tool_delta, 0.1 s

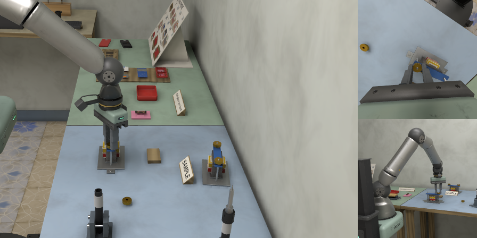R -159 666 1111, 0 100 0, -63 0 78, 22. Base. Camera 746, 3 46 89, 100 -6 0

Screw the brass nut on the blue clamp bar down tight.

R501500500500500500517 B500500500
